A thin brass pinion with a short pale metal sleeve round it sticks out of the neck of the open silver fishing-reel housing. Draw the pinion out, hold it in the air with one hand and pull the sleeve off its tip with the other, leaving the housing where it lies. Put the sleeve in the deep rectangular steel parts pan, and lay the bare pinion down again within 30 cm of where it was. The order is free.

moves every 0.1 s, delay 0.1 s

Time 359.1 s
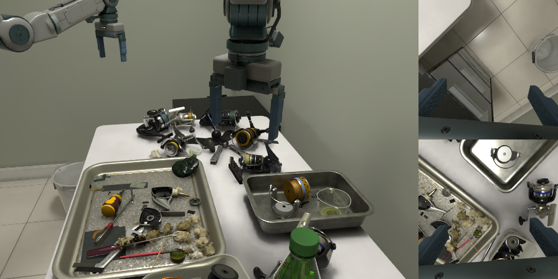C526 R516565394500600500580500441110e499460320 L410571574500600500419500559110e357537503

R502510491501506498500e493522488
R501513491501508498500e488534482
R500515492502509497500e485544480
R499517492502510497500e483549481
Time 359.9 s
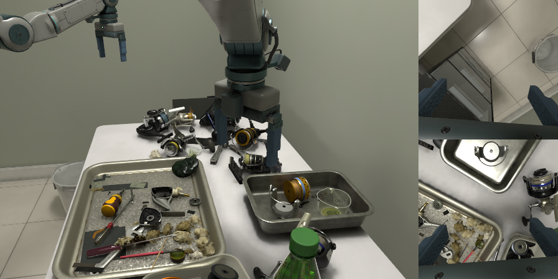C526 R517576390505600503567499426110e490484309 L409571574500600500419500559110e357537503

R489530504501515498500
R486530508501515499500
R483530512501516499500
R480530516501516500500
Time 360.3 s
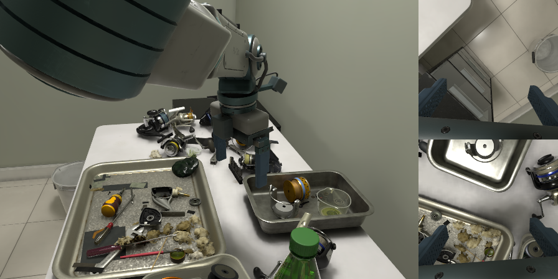C526 R514586391507600503554499416110e479508307 L409571574500600500419500559110e357537503

R478529520501516500500
R476528524500515500500
R474525527500515501500
R472522529500515502500
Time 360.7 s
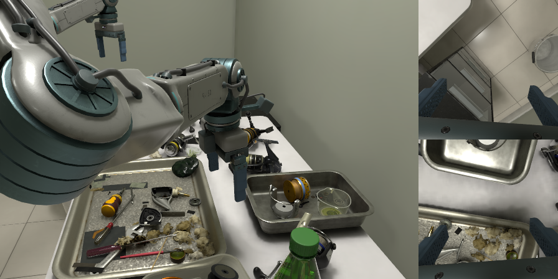C526 R508597397507600503538500407110e466531314 L409571574500600500419500559110e357537503

R471519530500514502500
R471517531500513502500
R471514531500512502500
R472511530499511503500
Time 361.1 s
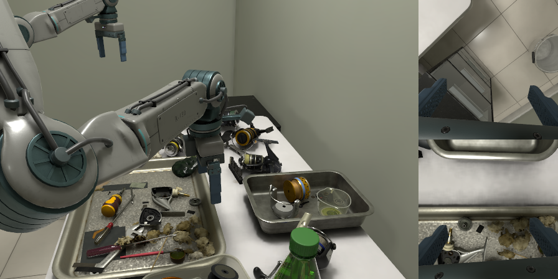C526 R499604407505600502522501402110e453548326 L409571574500600500419500559110e357537503

R474508528499510503500
R476505527499509503500
R479503523500507502500
R482501520500506502500
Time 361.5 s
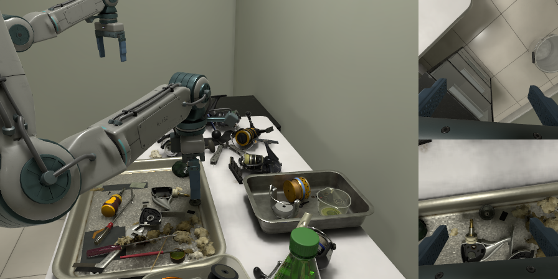C526 R490608417502600500510500400110e443558339 L409571574500600500419500559110e357537503

R485501514
R489500510500503501500
R494499506
R497499503
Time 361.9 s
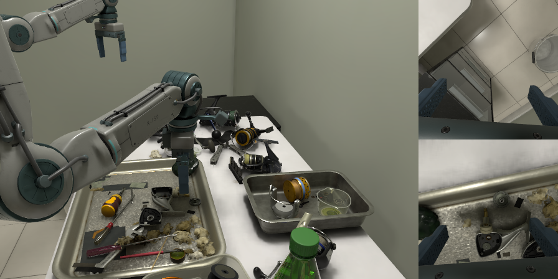C526 R485609423500600500504500400110e438562346 L409571574500600500419500559110e357537503

hold
hold
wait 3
R498498499
R498497498
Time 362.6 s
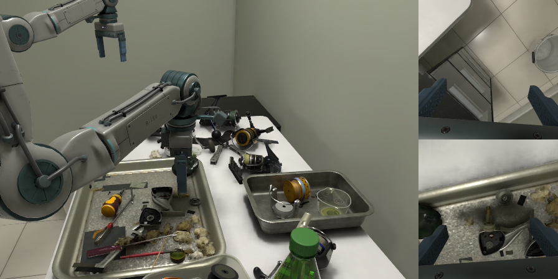C526 R485609424500600500503500400110e437563347 L409571574500600500419500559110e357537503

hold
R499498499
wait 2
R500502500500500500460
R500505500500501500460
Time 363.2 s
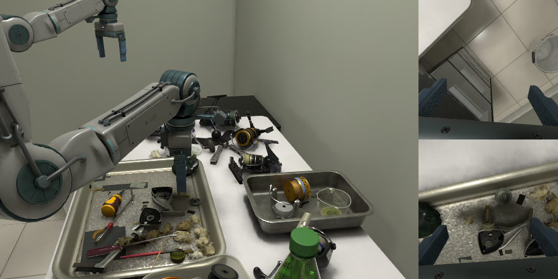C526 R484608424500600500503500400110e437563347 L409571574500600500419500559110e357537503

R500510500500501500460
R500514500
R500518500500501500460
R500520500500501500460
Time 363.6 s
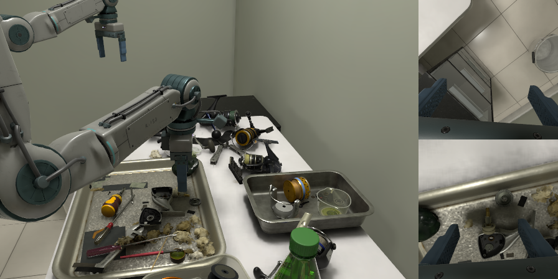C526 R485611424500600500503500400070e436563347 L409571574500600500419500559110e357537503

R500519500500501500460
R500517499500501500460
R500513499
R500511499
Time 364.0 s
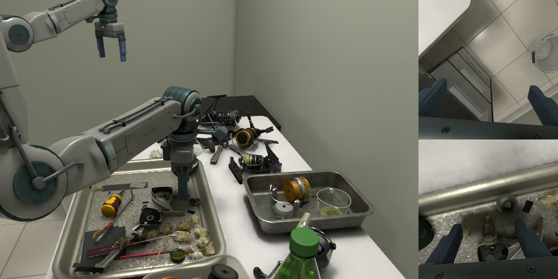C526 R485618424500600500501500400070e435564348 L409571574500600500419500559110e357537503

R499508500500500499470
R499506500
hold
hold
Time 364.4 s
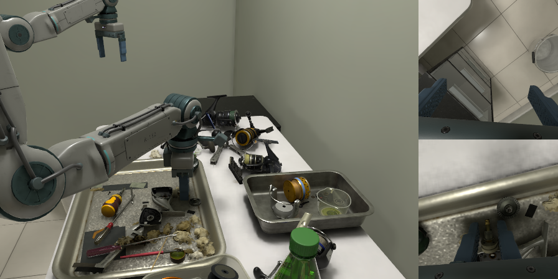C526 R485622424500600500501500400024e433564349 L409571574500600500419500559110e357537503

hold
R499499499500500500476
hold
hold
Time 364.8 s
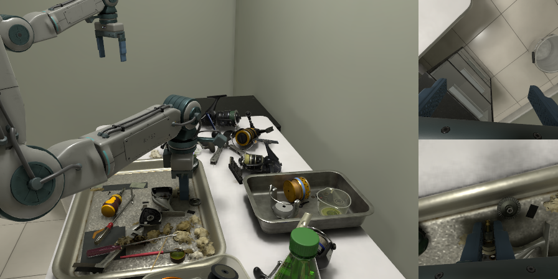C526 R485622424500600500501500400010e433564349 L409571574500600500419500559110e357537503

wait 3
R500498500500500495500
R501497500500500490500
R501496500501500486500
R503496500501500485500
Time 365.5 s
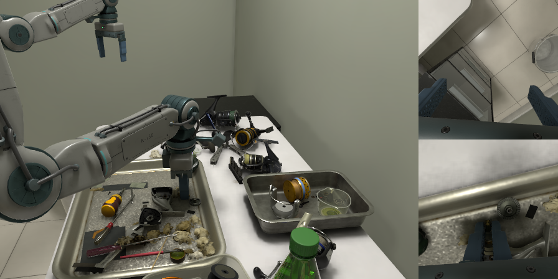C526 R485622424504600500501500400009e431565349 L409571574500600500419500559110e357537503

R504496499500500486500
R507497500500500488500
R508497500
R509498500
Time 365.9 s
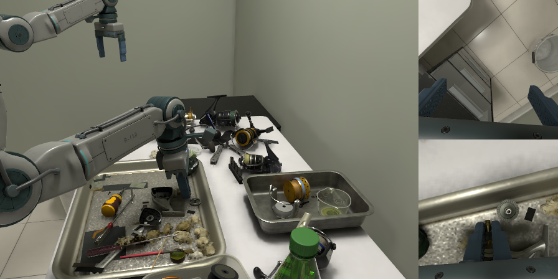C526 R487621424520598500501500400009e425566348 L409571574500600500419500559110e357537503

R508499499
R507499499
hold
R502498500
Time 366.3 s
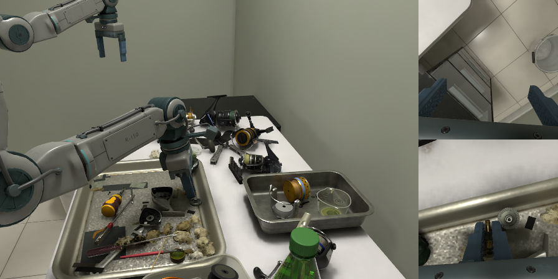C526 R490621424523597500501500400010e426566348 L409571574500600500419500559110e357537503

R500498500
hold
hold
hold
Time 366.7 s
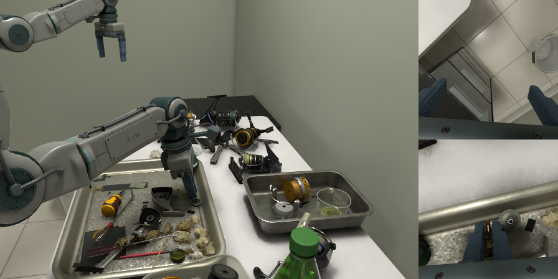C526 R490621424523597500501500400010e427566349 L409571574500600500419500559110e357537503

hold
hold
R499494500 L505502495499498498497
R499488499 L511506490497496495490
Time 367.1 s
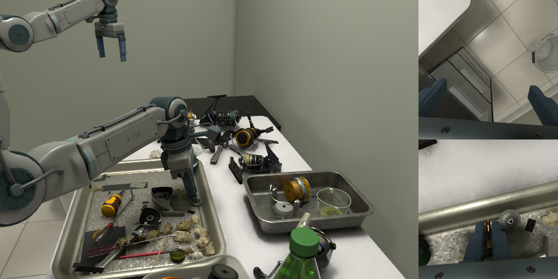C526 R490621424523597500501500400009e427566349 L409571574500600500419500559110e357537503

R499479499 L521512482493493492500
R500472499 L528516475490490489484
R500463501 L533518469488487488500
R500458504500501500500 L535518467486486487493
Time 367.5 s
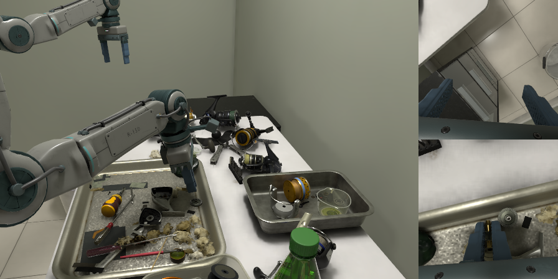C526 R490616424523597500501500400009e428565348 L415574570507600494416509553094e358537501

R499455510500502501500 L536516466485485487500
R499457517501504502500 L535513466484485488494
R499462526501506504500 L533511466484485489500
R499469534501508505500 L532510467483485490493
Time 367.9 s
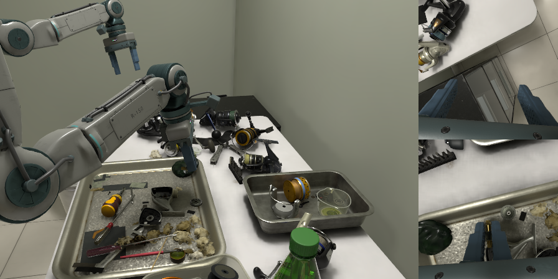C526 R490602427522597500499500400009e432565350 L427580558523595480411529535081e360539498

R499477541502509506500 L531508467483485491500
R499484545502510506500 L530506467482486491495
R499487547502510506500 L528503468481486492500
R499489547502510507500 L526501469481486493494
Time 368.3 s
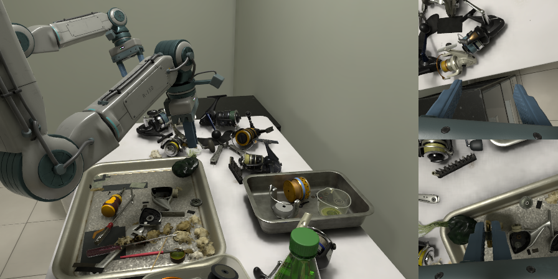C526 R491594439516599500489502401009e435566366 L438584547537587467411543512069e361541494

R499490547502510507500 L525500470481486494500
R499490547503510507500 L525499470481486495494
R499490547503510506500 L524498471480487495500
R498490547503511506500 L523497472480487495495
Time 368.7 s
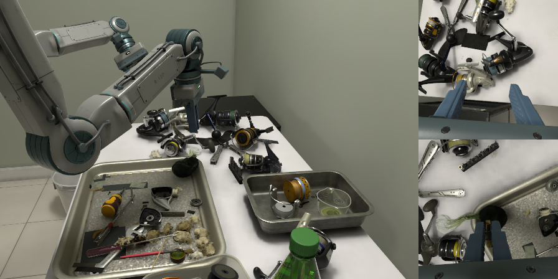C526 R491591455508600501477503403009e437565384 L447585537549575457414549487057e362543491

R496490548502511506500 L521496474479488496500
R495489548502511506500 L521495475479488497494
R494489548502510506500 L520493476479488497500
R492489547503510507500 L519493477479488498495
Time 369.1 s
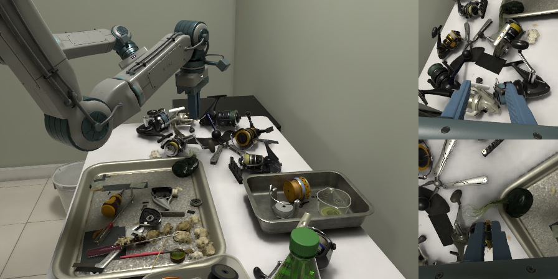C526 R490588471501600503465503406009e439561400 L455584528560561448420547463046e363544488

R490489547503510507500 L518492478478489498500
R488489546503510507500 L517491479478489498495
R485489545502510506500 L516491480478490499500
R482490544502510506500 L516491481478490499495
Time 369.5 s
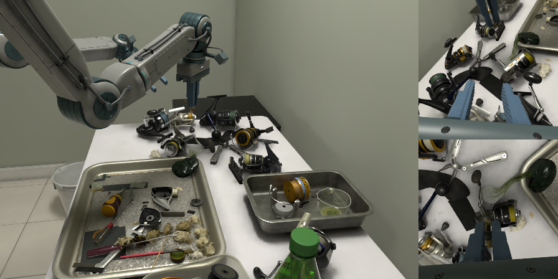C526 R488585487494600506454502411009e440556413 L462582521568546443427537442036e364545485

R481491539502509505500 L515491482478490500500
R481492533502508505500 L514491483477491500495
R484493524502506503500 L513491485478491500500
R487494517501504502500 L512491487479492500500
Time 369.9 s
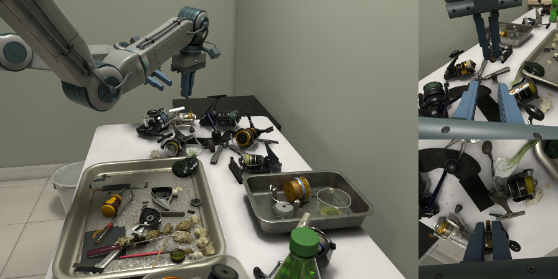C526 R482582501488599509445500417009e439551424 L467579515575531441434519427026e364546482

R492496509501503501500 L509492489483494500500
L506494492487496500500
L503496495492497500500
L501497497496498500497
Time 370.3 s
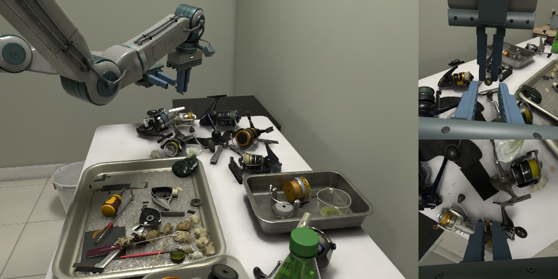C526 R479581505486599510441500419009e437549427 L471577512579519442440503420026e365547480

R499499499 L500498498499499500497
L499498499500500500497
L499498500500500500497
L499498500500500500497
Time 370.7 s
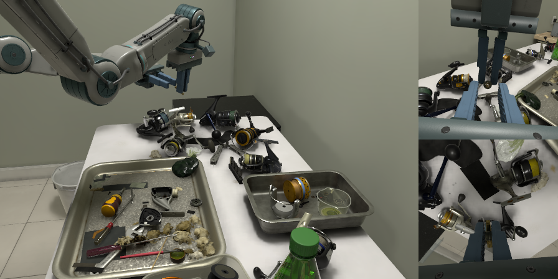C526 R479581505486599510441500419009e437549427 L471577511580517442442500419026e365547479

hold
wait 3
L498498498
L498497498
hold
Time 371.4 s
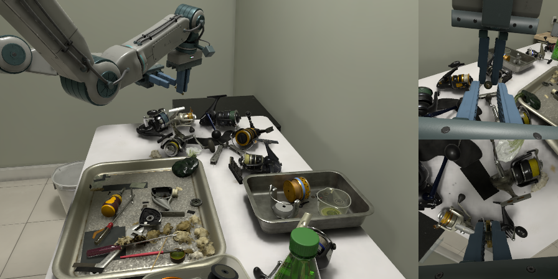C526 R479581505486599510441500419009e437549427 L471577511580517442442500419023e365547479

hold
hold
L502501497
L506504494500501500500
L509506492
